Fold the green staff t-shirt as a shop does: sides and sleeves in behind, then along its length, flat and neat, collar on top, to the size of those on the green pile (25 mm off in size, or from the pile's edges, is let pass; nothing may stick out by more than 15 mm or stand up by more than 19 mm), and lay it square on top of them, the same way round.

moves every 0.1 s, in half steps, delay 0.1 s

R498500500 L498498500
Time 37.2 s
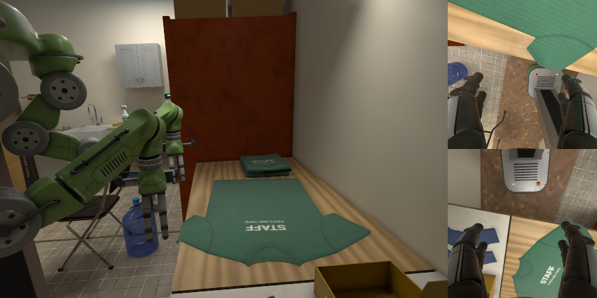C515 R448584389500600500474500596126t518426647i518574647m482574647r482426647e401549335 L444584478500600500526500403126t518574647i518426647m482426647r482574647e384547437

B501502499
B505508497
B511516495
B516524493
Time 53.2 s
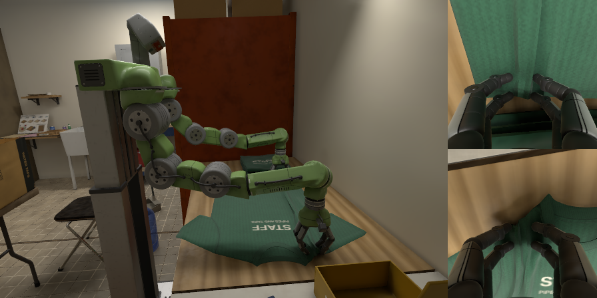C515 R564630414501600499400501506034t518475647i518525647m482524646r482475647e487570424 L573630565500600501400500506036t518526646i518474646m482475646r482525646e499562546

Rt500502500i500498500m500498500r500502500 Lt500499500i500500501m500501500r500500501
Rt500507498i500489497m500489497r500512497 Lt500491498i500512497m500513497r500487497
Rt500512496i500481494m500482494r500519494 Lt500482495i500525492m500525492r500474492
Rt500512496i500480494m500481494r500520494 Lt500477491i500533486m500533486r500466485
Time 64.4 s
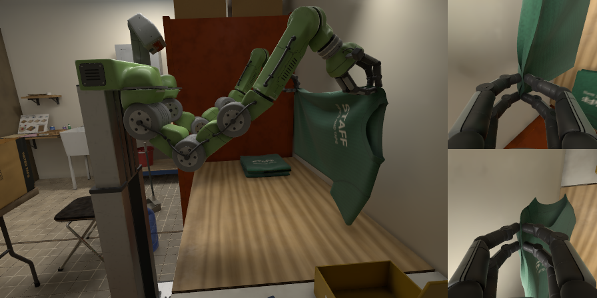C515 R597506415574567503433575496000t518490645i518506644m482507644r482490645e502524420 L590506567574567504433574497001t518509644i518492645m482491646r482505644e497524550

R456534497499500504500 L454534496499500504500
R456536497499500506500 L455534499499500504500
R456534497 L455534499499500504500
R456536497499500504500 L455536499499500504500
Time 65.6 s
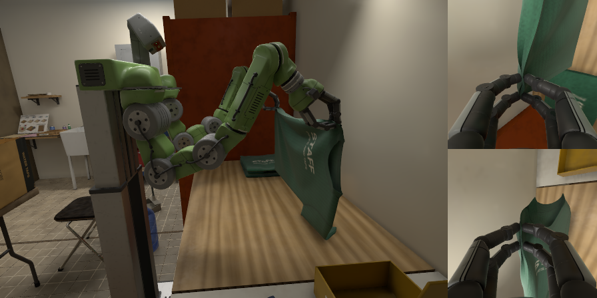C515 R571529414570571503429571496000t518490645i518506644m482507644r482490645e483548421 L563529566570571504429571496001t518509644i518492645m482491646r482505644e477548547

R458538497 L458538497499500504500
R458538497501500504500 L458536497499500504500
R458536495 L458536497499500504500
R458536495499500504500 L458538497499500504500
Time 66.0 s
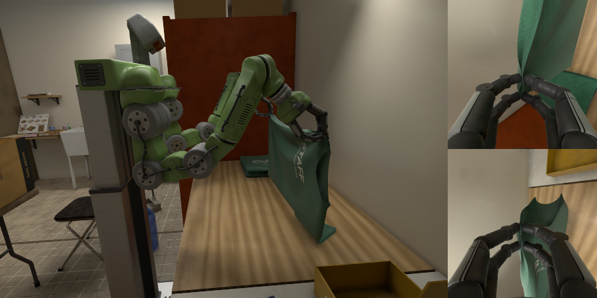C515 R562537414569572503428569496000t518490645i518506644m482507644r482490645e475555421 L555537565569572504428569496001t518509644i518492645m482491646r482505644e470554545

R460536495499500504500 L460538497501502504500
R464534498 L464534498
R467530499 L469528500500500502500
R474524498500500502500 L474522498
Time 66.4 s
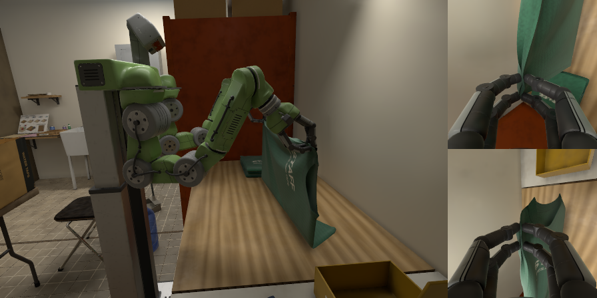C515 R555545413568573503427568496000t518490645i518506644m482507644r482490645e468561422 L548545565568573504427568497001t518509644i518492645m482491646r482505644e463560543

R480518498 L480518500500500502500
R486512497 L486512499
R492506498500500502500 L490508500500500502500
R494502499
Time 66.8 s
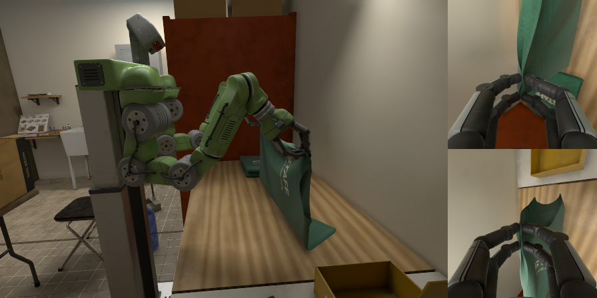C515 R552548413568574503426568496000t518490645i518506644m482507644r482490645e465563423 L545548565567574504426567497001t518509644i518492645m482491646r482505644e460562542

Re532520493 Le528516512
hold
R500498500 Le528516514
Le528516512
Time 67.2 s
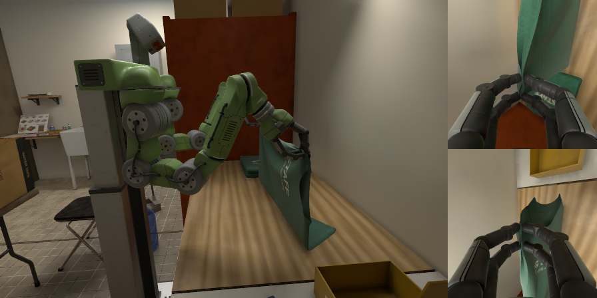C515 R552548413567574503426567496000t518490645i518506644m482507644r482490645e469566422 L545548565567574503426567496001t518509644i518492645m482491646r482505644e460562542

hold
hold
hold
hold
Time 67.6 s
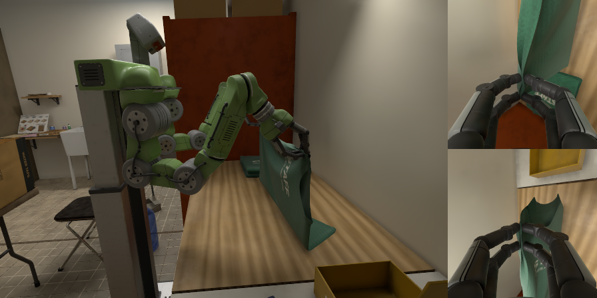C515 R552548413567574503426567496000t518490645i518506644m482507644r482490645e469566422 L544548565567574503426567496001t518509644i518492645m482491646r482505644e460562542

hold
Le518510510
Re498500500 Le528518512
L498498500
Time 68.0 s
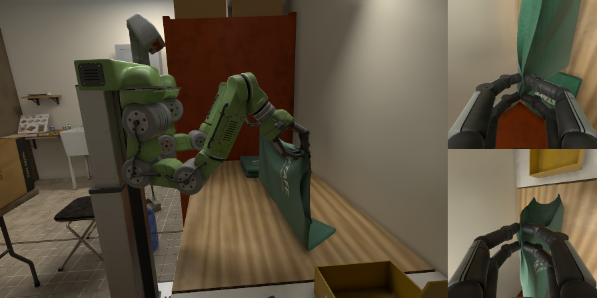C515 R552548413567574503426567496000t518490645i518506644m482507644r482490645e469566422 L544548565567574503426567497001t518509644i518492645m482491646r482505644e462564543

hold
hold
hold
hold
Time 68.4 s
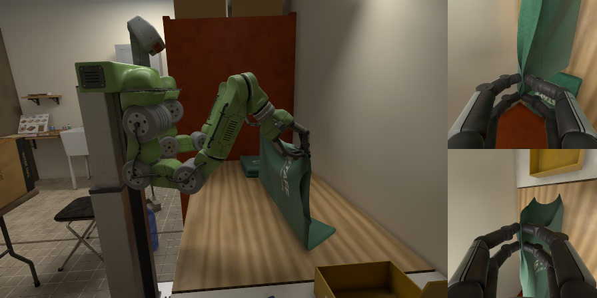C515 R552548413567574503426567496000t518490645i518506644m482507644r482490645e469566422 L545548565567574503426567496001t518509644i518492645m482491646r482505644e463565544

hold
hold
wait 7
R500498500 L500498500
R502498498 L502498500 B498500500
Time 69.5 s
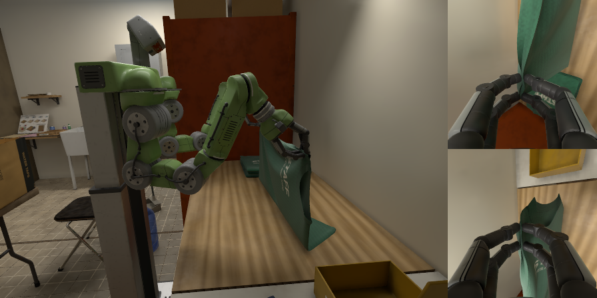C515 R552548413567574503426567496000t518490645i518506644m482507644r482490645e469566422 L545548565567574503426567496001t518509644i518492645m482491646r482505644e463565544

R504498499 L504498501 B496500500
R504500499 L504498499 B495500500
R506498501 L506498499 B495500500
R510498500 L510498500 B494500500
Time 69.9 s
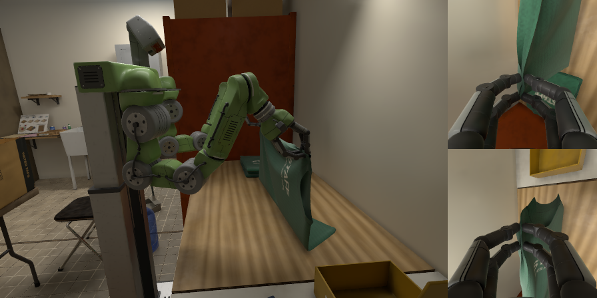C515 R552548413567574503426567496000t518490645i518506644m482507644r482490645e468565421 L545548565567574504426567496001t518509644i518492645m482491646r482505644e463565544

R514498501 L514498501 B493500500
R514498501 L514498501 B492500500
R514498501 L514498501 B491500500
R516498501 L514498501 B490500500
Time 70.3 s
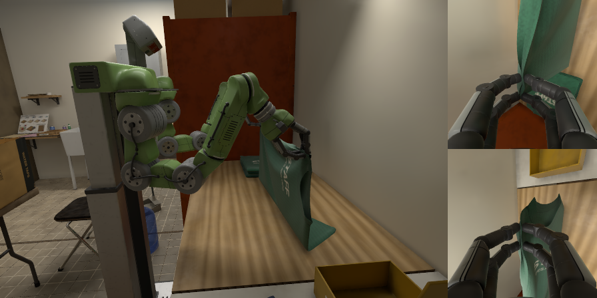C515 R552548413567574503426567496000t518490645i518506644m482507644r482490645e468565421 L545548565567574503426567497001t518509644i518492645m482491646r482505644e462564544

R518498502 L516498501 B489500500
R520498502 L520498502 B488500500
R522498501 L522498503 B487500500
R522498501 L524498501 B487500500
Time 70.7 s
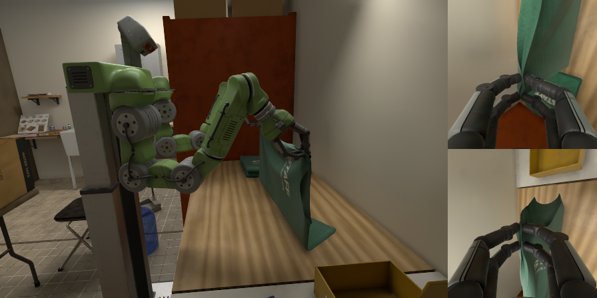C515 R552548413567574503426567496000t518490645i518506644m482507644r482490645e466564421 L545548565567574503426567497001t518509644i518492645m482491646r482505644e460563545

R524498501 L524498501 B486500500
R526498502 L526498502 B485500500
R526498502 L526498504 B485500500
R526498502 L526496502 B484500500
